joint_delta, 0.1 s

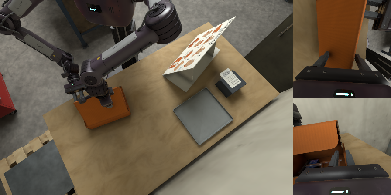R joints 61 50 -123 107 54 -22 62, 532 -99 988, 88 44 -16, 44 -90 -5, 22. L joints 111 16 -123 89 -61 28 104, 493 55 1037, -12 -7 -99, -85 -50 14, 84. Torso joints 830. Base. Camera 713 288 1786, -32 -4 -95, -15 99 1

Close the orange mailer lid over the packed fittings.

R498572515514462576502500 L499498498498501497500499 B500500500
